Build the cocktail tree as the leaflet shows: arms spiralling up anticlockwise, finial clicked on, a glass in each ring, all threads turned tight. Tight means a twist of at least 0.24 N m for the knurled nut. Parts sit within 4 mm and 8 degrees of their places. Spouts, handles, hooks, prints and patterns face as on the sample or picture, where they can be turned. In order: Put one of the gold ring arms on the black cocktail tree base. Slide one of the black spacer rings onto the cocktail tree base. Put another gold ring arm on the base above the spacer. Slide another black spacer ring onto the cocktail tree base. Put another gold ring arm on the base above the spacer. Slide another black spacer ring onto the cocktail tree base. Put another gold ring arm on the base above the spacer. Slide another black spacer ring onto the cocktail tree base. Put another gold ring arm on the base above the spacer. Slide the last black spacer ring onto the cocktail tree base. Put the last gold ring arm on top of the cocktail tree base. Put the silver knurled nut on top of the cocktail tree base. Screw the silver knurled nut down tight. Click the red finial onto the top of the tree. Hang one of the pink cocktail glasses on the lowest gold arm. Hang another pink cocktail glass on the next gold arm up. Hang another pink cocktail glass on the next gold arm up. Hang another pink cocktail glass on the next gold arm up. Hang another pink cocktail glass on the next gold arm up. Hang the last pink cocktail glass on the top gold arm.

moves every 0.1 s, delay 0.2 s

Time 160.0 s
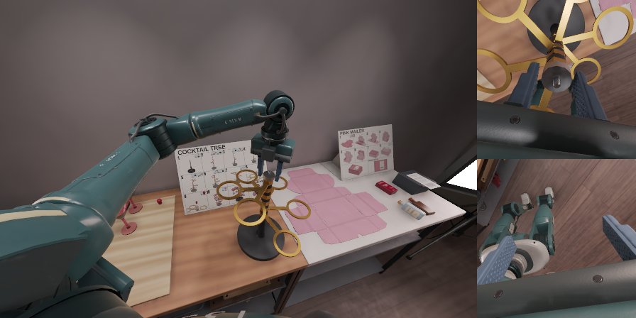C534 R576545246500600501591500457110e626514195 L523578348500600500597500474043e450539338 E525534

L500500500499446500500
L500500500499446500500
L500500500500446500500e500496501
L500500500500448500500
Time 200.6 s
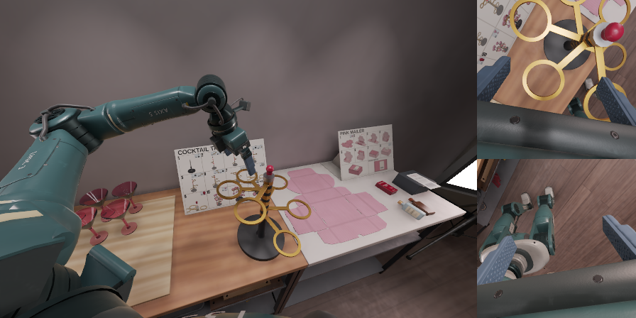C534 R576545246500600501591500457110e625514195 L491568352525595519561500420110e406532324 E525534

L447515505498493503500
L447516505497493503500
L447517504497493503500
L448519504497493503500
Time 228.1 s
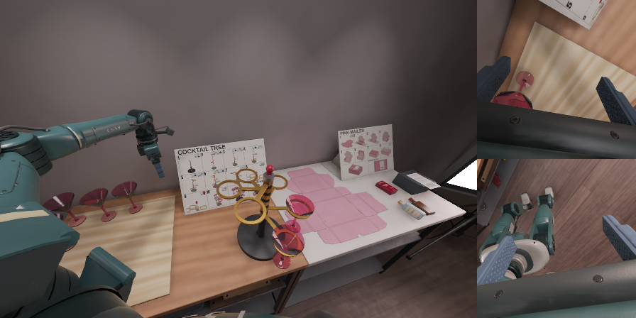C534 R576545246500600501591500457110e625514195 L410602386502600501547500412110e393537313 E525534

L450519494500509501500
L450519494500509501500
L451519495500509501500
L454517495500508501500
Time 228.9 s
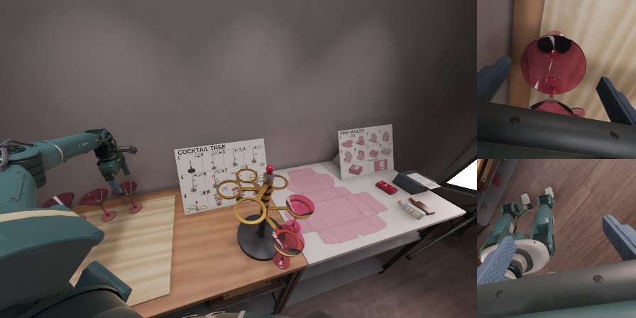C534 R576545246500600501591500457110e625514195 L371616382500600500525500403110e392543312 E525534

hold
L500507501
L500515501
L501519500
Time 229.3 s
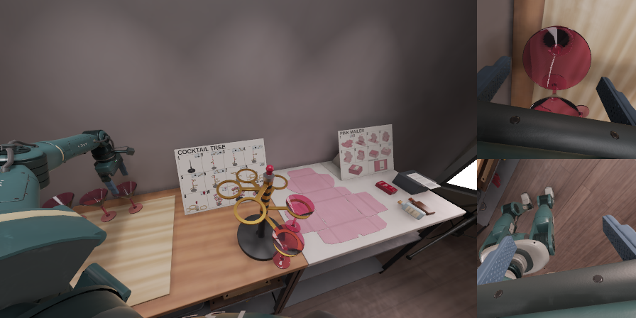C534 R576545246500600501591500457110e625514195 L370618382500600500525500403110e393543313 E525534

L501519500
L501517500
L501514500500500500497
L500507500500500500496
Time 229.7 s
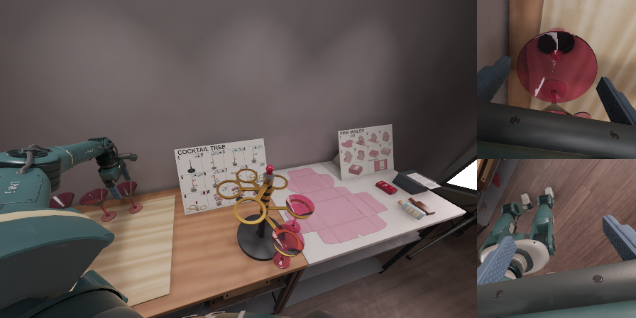C534 R576545246500600501591500457110e625514195 L371625382500600500525500403110e396547315 E525534

hold
L500500500500500500497
hold
L500500500500500500497
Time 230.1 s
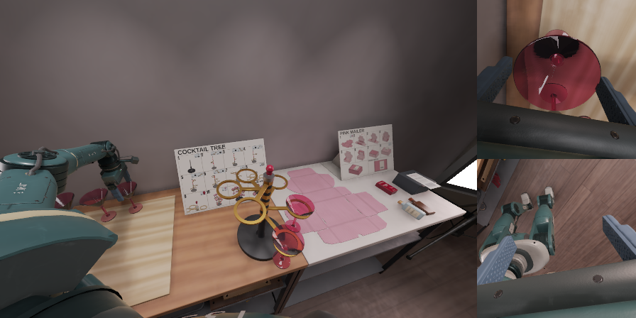C534 R576545246500600501591500457110e625514195 L371627382500600500525500403103e396548315 E525534

hold
L500500500500500500497
hold
L500499500
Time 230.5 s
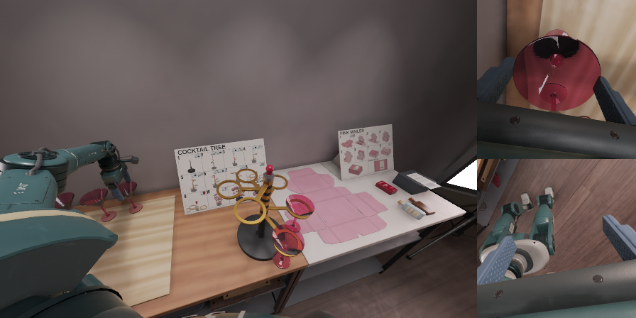C534 R576545246500600501591500457110e625514195 L371627382500600500525500403098e396548315 E525534

L500491500
L501481500
L508474500500501500500
L516469501
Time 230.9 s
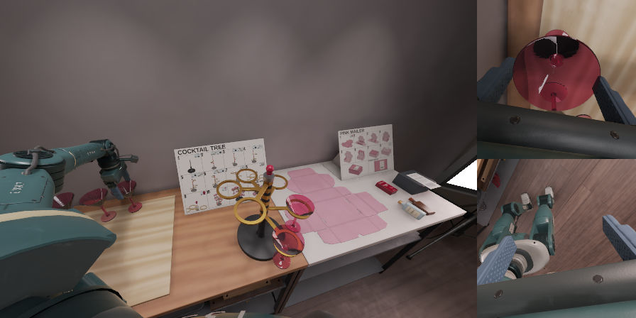C534 R576545246500600501591500457110e625514195 L371622382500600500525500403098e395546314 E525534

L528467502500502499500
L539467502500502499500
L543469502500502500500
Re500500500 L544470502500502500500e499490499
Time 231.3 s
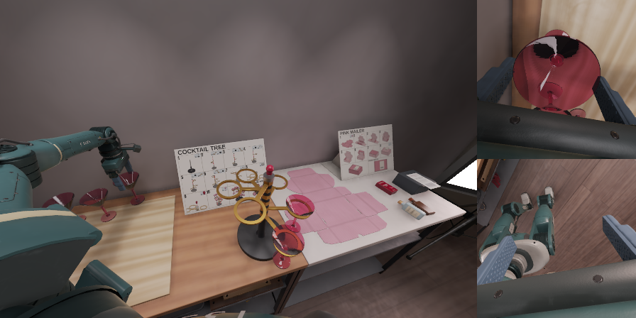C534 R576545246500600501591500457110e625514195 L383610382500600500522500402098e390540309 E525534

L544471502500502500500
L545471503500503500500
L545472502
L547472502500502499500
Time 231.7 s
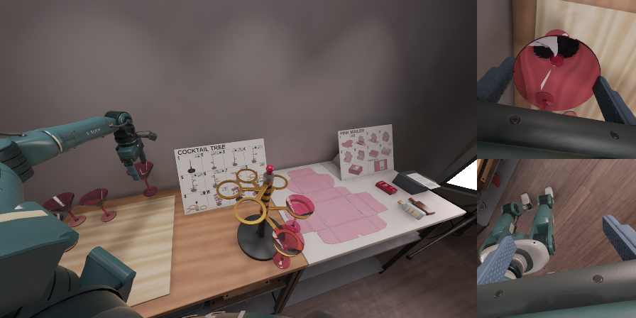C534 R576545246500600501591500457110e625514195 L402597383499600500519500402098e390537310 E525534

L547473502500503499500
L547474502
L547476501499502500500
L549477500499502500500e519488516
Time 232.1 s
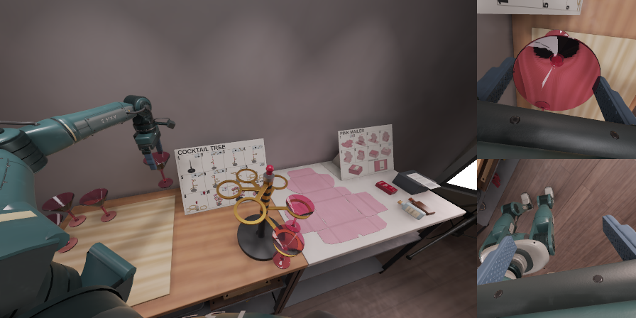C534 R576545246500600501591500457110e625514195 L425584384500600500515500401098e395534315 E525534

L549479500500502500500
L549479500500502499500
L549480499500503499500
L549482499
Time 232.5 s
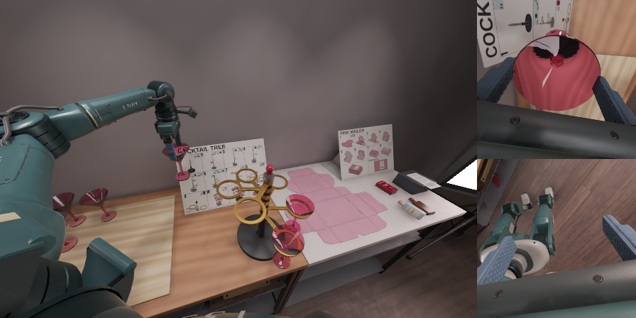C534 R576545246500600501591500457110e625514195 L447574384500600500512500401098e404529322 E525534

L550483498500502500500
L550484499500502500500
L551484499500502500500
L551485498500502500500
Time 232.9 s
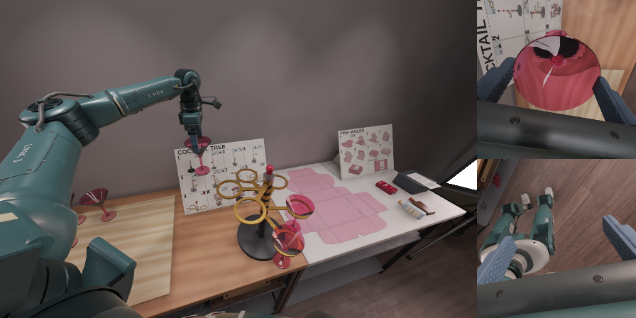C534 R576545246500600501591500457110e625514195 L467567384500600500509500400098e417525329 E525534

L551487497500502500500e538488510
L551489497500502499500e539489508
L552491497500502499500e542492506
L552494496500502500500
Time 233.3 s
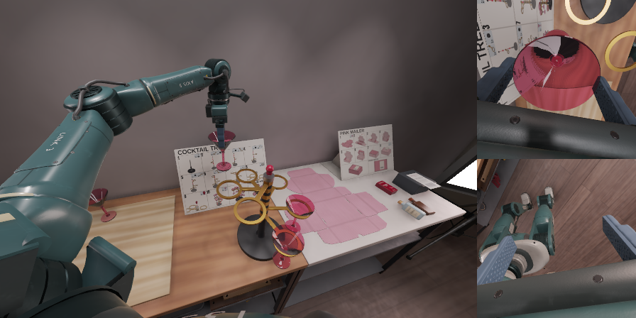C534 R576545246500600501591500457110e625514195 L490562383500600499506499400098e435520334 E525534

L552497495501502500500
L552500494501502500500
L551506493500502500500
L551511491500502500500
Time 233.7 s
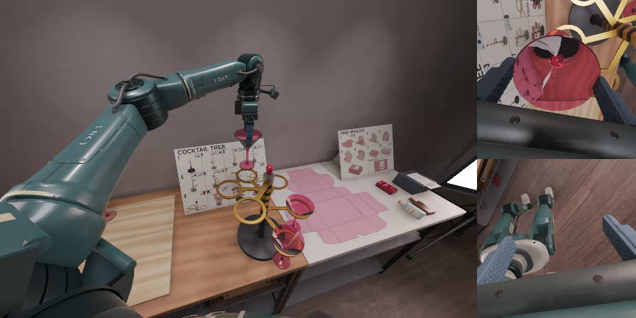C534 R576545246500600501591500457110e625514195 L516560380500600500503500400098e455518335 E525534

L546518490500502500500
L540522490
L529520493500501499500
L517515495
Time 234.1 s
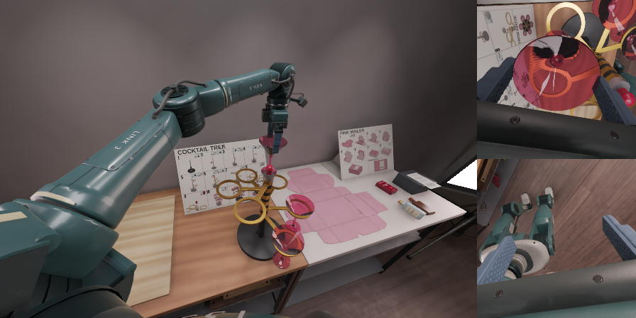C534 R576545246500600501591500457110e625514195 L535569376500600499500499400098e474522332 E525534

L507508497
hold
L500499500
hold
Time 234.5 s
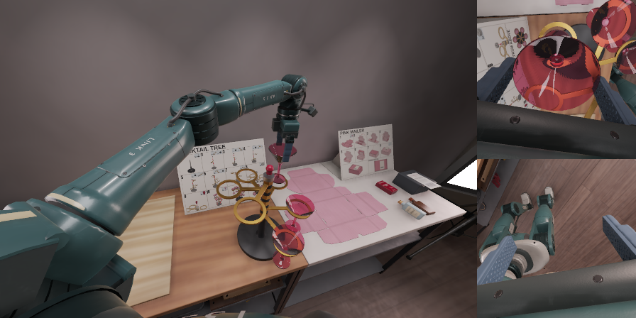C534 R576545246500600501591500457110e625514195 L538572375500600500500500400098e478525331 E525534

L500500500
L500505499501501501500
L501510498
L501513499
L500516500
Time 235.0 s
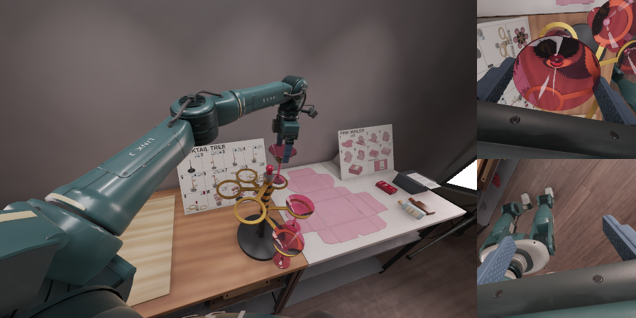C534 R576545246500600501591500457110e625514195 L538574375499600501499500400098e478526331 E525534

L499525500
L500533500
L500540500
L500542500
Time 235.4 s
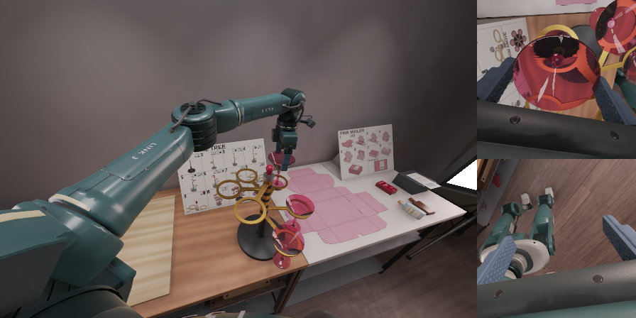C534 R576545246500600501591500457110e625514195 L538585375499600500499500400098e477531332 E525534

L500537499
L500527500
L500518500
L500512499
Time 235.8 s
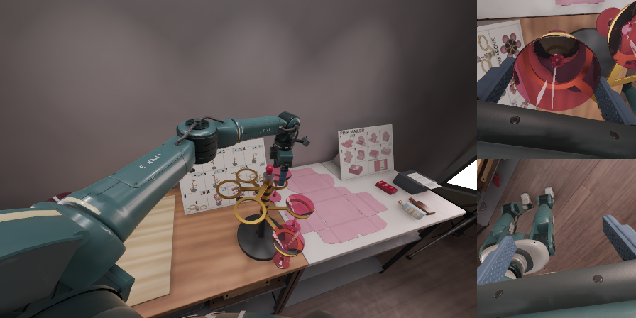C534 R576545246500600501591500457110e625514195 L538601375499600500499500400098e477539333 E525534

L500506500
hold
hold
hold
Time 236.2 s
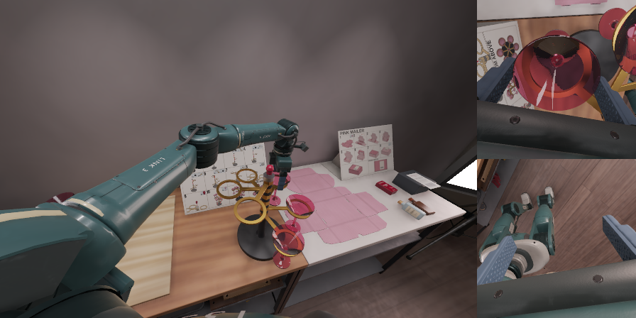C534 R576545246500600501591500457110e625514195 L538604375499600501499501400098e477541333 E525534

L500501501500499500512
hold
hold
L500499499
L500491499
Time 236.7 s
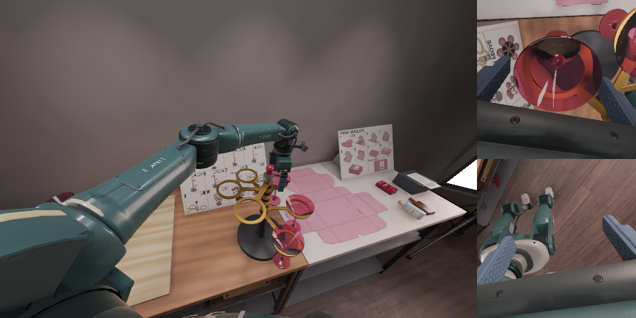C534 R576545246500600501591500457110e625514195 L538605375499600501500501400110e477541332 E525534

L499482500
L493477502
L485475503
L470480506
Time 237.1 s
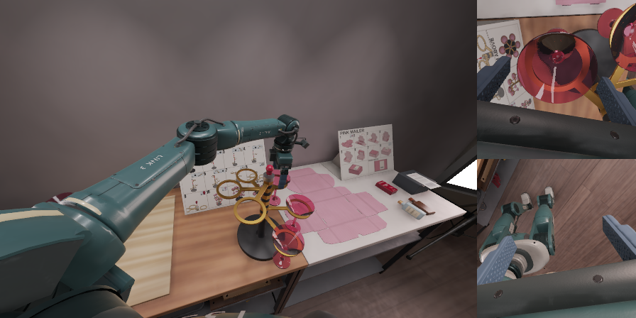C534 R576545246500600501591500457110e625514195 L536597375499600501500501400110e475537333 E525534

L457485508
L450489510500500499500
L449492509
L448494508e453492500
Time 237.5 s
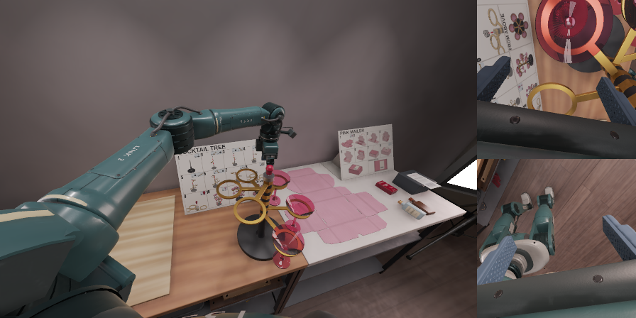C534 R576545246500600501591500457110e625514195 L520591378500600501500501400110e457533337 E525534

L448496506
L447498503
L447500501
L447502500
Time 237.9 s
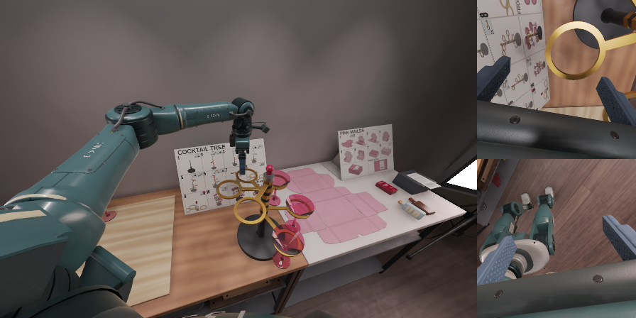C534 R576545246500600501591500457110e625514195 L497589381501600501500501400110e436531336 E525534

L448503498
L448504496
L448505495
L447506494
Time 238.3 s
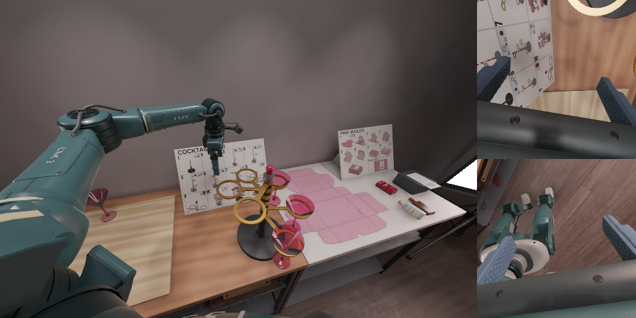C534 R576545246500600501591500457110e625514195 L473590380501600501500501400110e417532330 E525534

L448506493
L448507493
L448507492
L449508492
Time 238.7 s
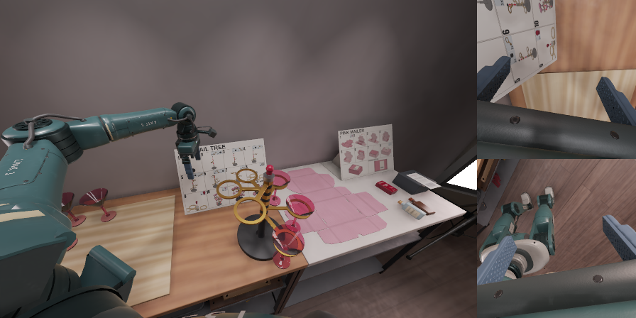C534 R576545246500600501591500457110e625514195 L450593377501600500500500400110e401535320 E525534

L449508491
L449508491
L449508490
L449507490
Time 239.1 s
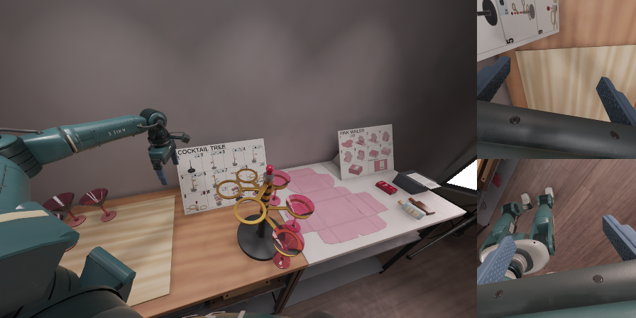C534 R576545246500600501591500457110e625514195 L427596373501600500500500400110e389537308 E525534

L449507490
L448507489500501501500
L449507488
L449506488
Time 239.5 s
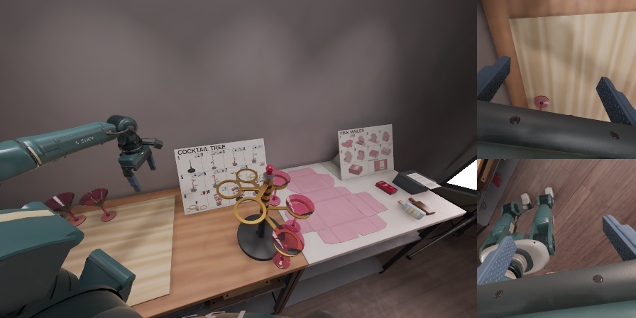C534 R576545246500600501591500457110e625514195 L404600368501600500499500400110e381538297 E525534

L450506487
Re500500501 L452505486e492505481
L455504485
L466503488
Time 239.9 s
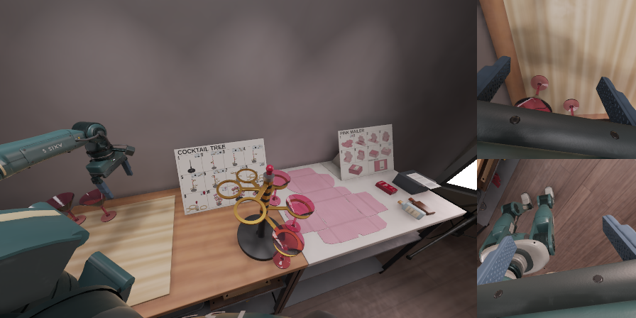C534 R576545246500600501591500457110e625514195 L382602362501600500498500400110e377540288 E525534

L478502491
L489500496
L497500499
L500500500
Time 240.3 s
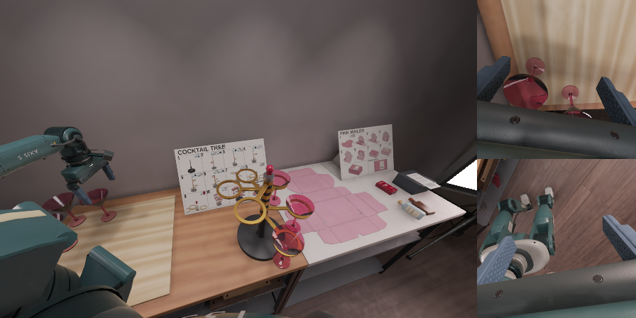C534 R576545246500600501591500457110e626515195 L371603358501600500499500400110e376540283 E525534

hold
hold
B496505500
B490513500
B484521500
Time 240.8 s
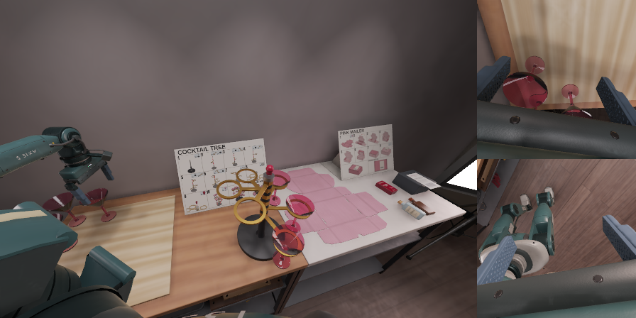C534 R576545246500600501591500457110e625514195 L371603358500600500499500400110e375540283 E525534

B480526500
B478528500
B480526501
B484520501
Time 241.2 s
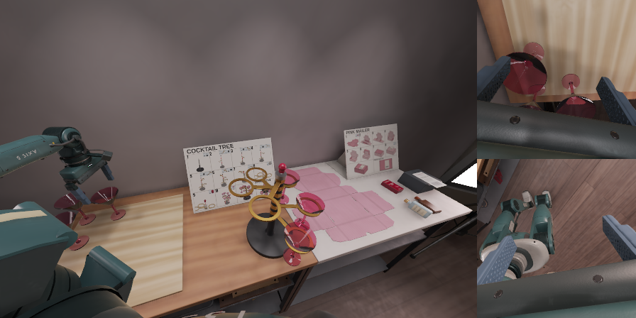C534 R576545246500600501591500457110e626515195 L371603358500600500499500400110e376540283 E525534

B490512500
hold
hold
hold
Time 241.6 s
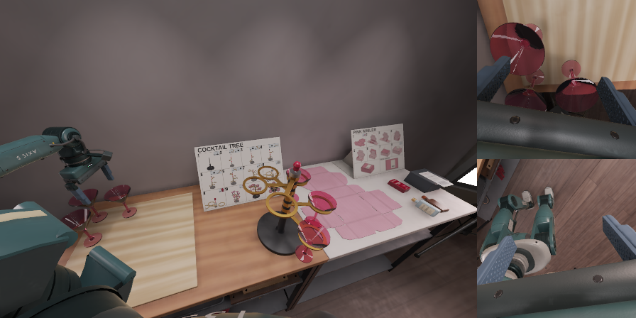C534 R576545246501600501591500457110e626514195 L371603358501600500499500400110e376540284 E525534

hold
hold
hold
hold
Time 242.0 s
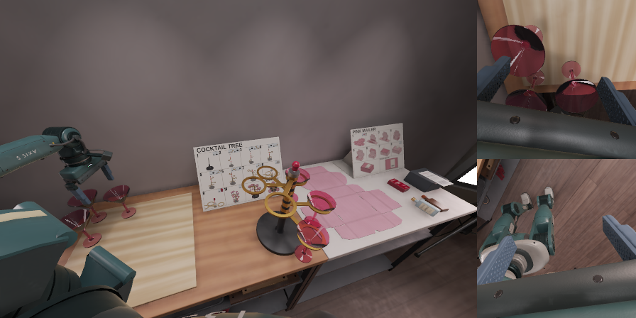C534 R576545246500600501591500457110e626514195 L371603358501600500499500400110e376540284 E525534

L499503505
L497508511
L495514518
L493518523
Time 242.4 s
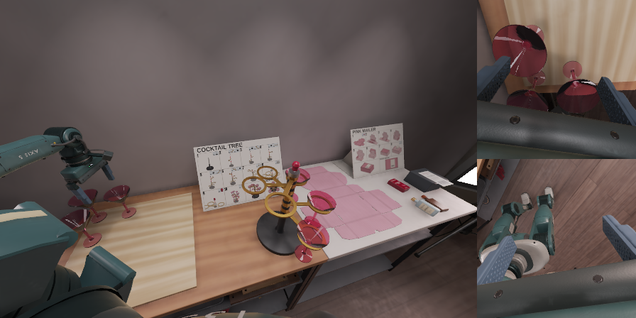C534 R576545246500600501591500457110e626515195 L370606361501600500499500400110e377540286 E525534

L492520526
L493519526
L495515520
L496510513
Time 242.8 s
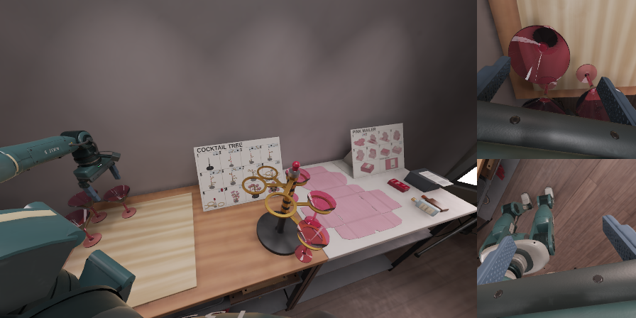C534 R576545246500600501591500457110e626515195 L367614372501600500499500400110e384539300 E525534

L498505506500500501500
hold
hold
hold
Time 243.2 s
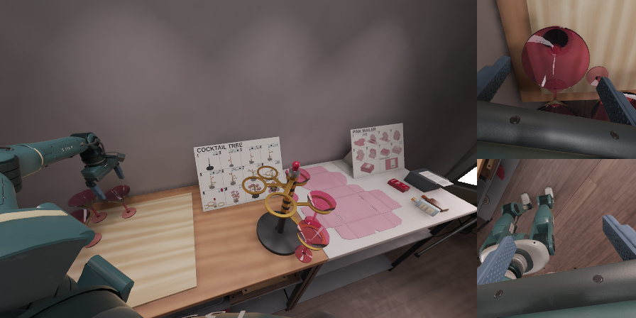C534 R576545246500600501591500457110e625515195 L366616375500600500499500400110e387540306 E525534

L500507500
L500514501
L500519501
L499520500
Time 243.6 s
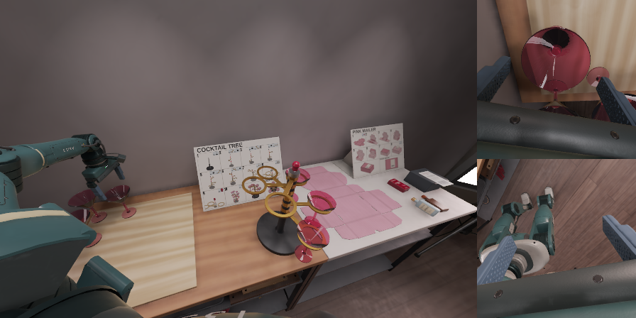C534 R576545246500600501591500457110e625515195 L366619375500600500499500400110e388541307 E525534

L500518500
L500515500500500499497
hold
L500501500500500500497
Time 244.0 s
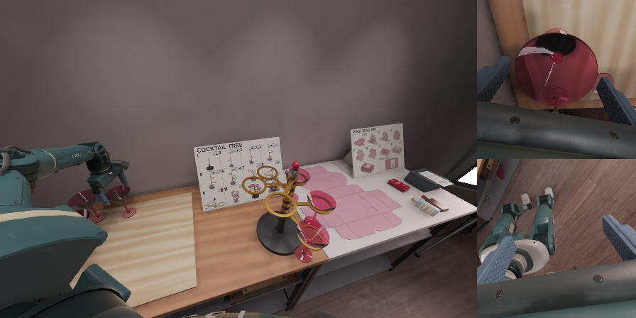C534 R576545246500600501591500457110e626515195 L366627375500600500499500400107e390544310 E525534

L500500500
L500501500500500500497
hold
L500500500500500500497
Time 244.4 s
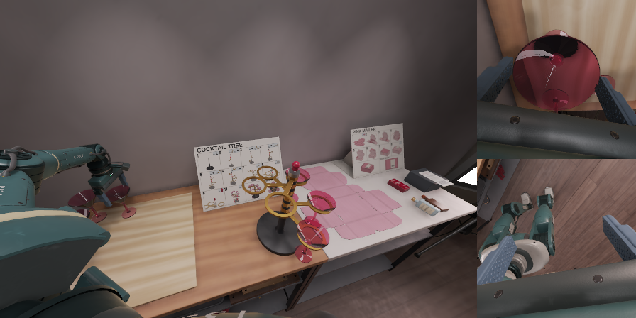C534 R576545246500600501591500457110e625515195 L366627375500600500499500400101e391544310 E525534

hold
L500500500500500500497
hold
hold
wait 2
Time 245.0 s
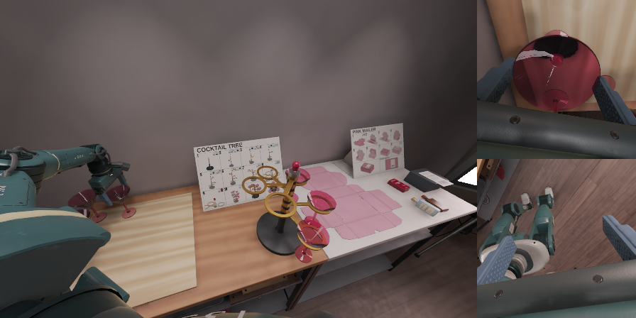C534 R576545246500600501591500457110e625515195 L366627375500600500499500400097e391544310 E525534

L500490500
L501480500
L506474501500504500500
L514472502500508500500
L528471504500511500500
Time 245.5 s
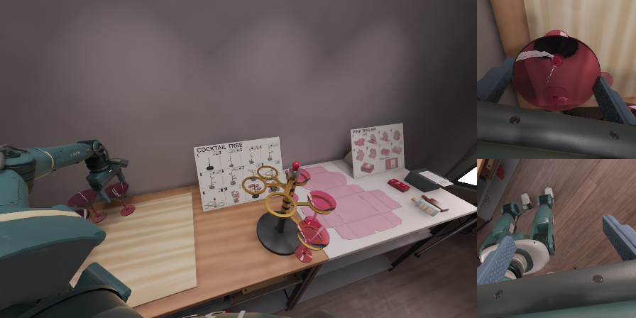C534 R576545246500600501591500457110e626514195 L368620375500600500496500400097e388542307 E525534

L539471505500513500500
L546472506501514500500
L547474506500514500500
L547475507500513500500
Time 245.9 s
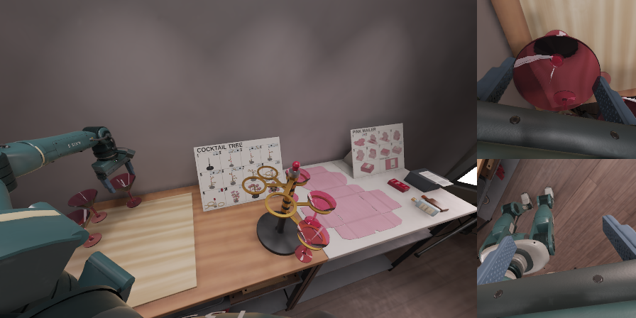C534 R576545246500600501591500457110e626514195 L383608377500600500477500403097e385539303 E525534

L548475507500513500500
L548475507500513499500
L548476506500513499500e512491514
L548476506500513500500e514488516
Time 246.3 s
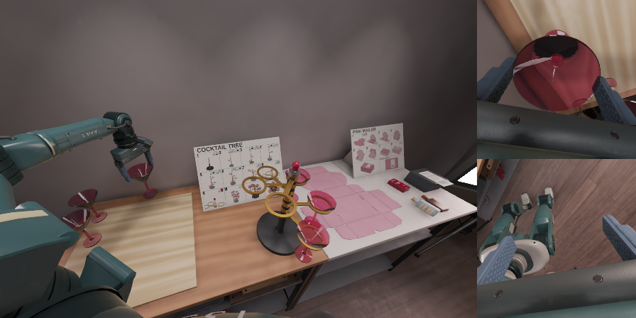C534 R576545246500600501591500457110e626514195 L404597380500600500458500409097e388537307 E525534

L548476506500512500500
L548478505500512500500
L549478505500512499500
L549479505500511499500
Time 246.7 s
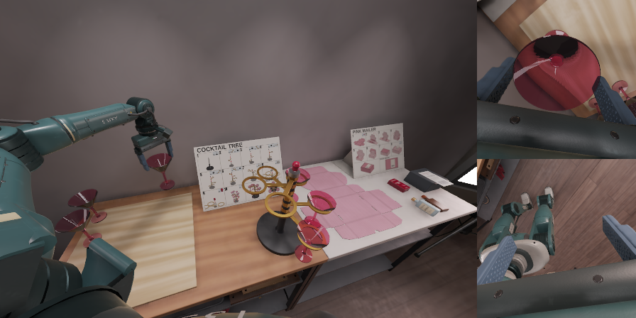C534 R576545246500600501591500457110e625514195 L426587383500600500441500419097e395532314 E525534

L550479504500511500500
L550480503500511500500
L551481503500511500500
L550482502500511500500
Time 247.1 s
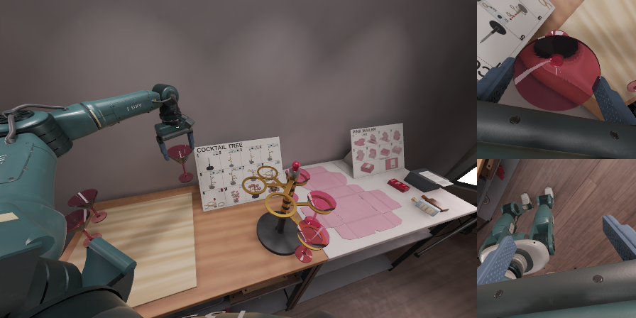C534 R576545246500600501591500457110e626514195 L448577385500600500428500431097e406528323 E525534

L551483501500511499500
L551484500500510499500e534487514
L552485499500510500500
L552486498500510500500
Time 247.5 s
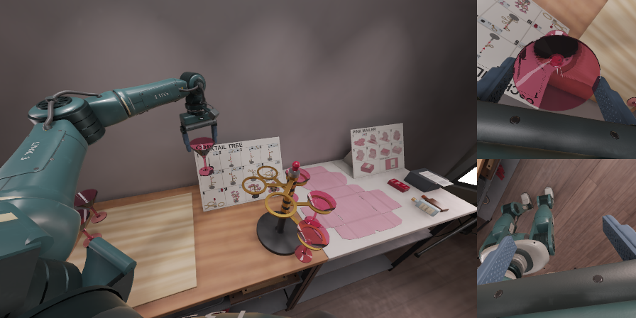C534 R576545246500600501591500457110e626514195 L471570385500600500417500444097e420523330 E525534

L553488496500510500500
L552490496500509500500
L552491495500509500500
L553492495500509500500
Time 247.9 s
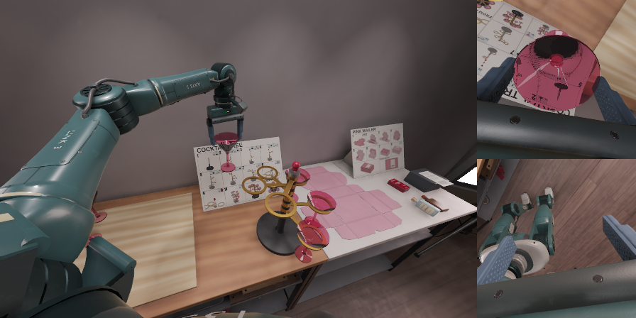C534 R576545246500600501591500457110e626514195 L494564384500600500410500456097e439520335 E525534

L553494495501508500500
L552497494501508499500
L547500494500508499500
L536503494500506500500
